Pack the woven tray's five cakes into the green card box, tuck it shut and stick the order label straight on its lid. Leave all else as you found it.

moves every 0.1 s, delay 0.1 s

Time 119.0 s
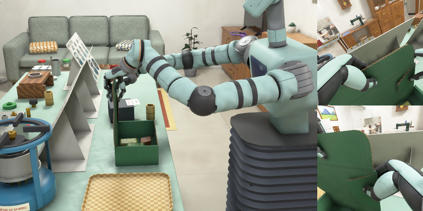C520 R456622603506562422400501493001t511532602i516545603m504546603e531603688 L457604581496593537600501508000t512466604i518457605m502457605e531592517

Rt503511496i502490496m500496499
Rt502508498i502492497m500497499 Lt504470483m502512494
R503501494503499500500t501503499i500497499m500499499
R505501495506499501500t499500500i498500500m500501500
R506501498507500501500t500499500i498501500m500501500
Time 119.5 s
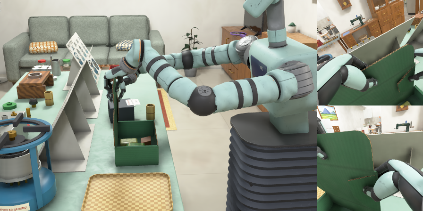C520 R456622603506563423400501492002t510531602i516545604m503546604e531602688 L457604581496593537600501508000t512466604i518457604m502457605e531592517

R506500500508500500500i499499499e497489501
R505500502509499500500t500499500i500499499m500499499
R504500504510499500500t501498500i499499499m500500499
R504500507510500500500t502490501i500507499m500508499
R504500509511500501500t503493501i501503499m501504499
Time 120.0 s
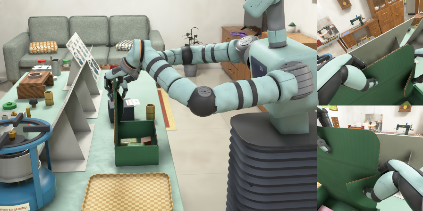C520 R458622603506574433400500492011t510528602i513552605m503552605e529597689 L457604581496593537600501508000t513466604i518457604m502457605e531592517

R504499510511500501500t503487501i503508499m501509499 L500506501
R503498510510501501500t503490502i503505500
R502498511509501502500t503485501i503511500m501510500
R501498512509501503500t501494500i504508500m500505500
R502498513508502503500t499498500i502505501m500503501
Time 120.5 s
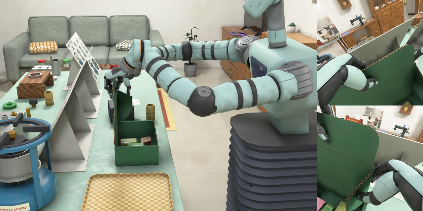C520 R459622609503585447400499493038t514513605i516563605m504564604e530592691 L457604581496593537600501508000t513466604i518457604m502457605e531592517

R501496513505502503500t499507500i501497501m499498501 Lt502476488i498514493m502509495
R500488514i499495501m500496501 L500502501t500491497i499505498m501503499
R499479516501500500500t499506500i499495500m500495500 L501498501t500501500i500499500m500499500
R500472513t500501500i500499500m500499500 L501497502t500501500
R502467508t500509499i500494499m500497499 Lt500501500i500498500m499498500
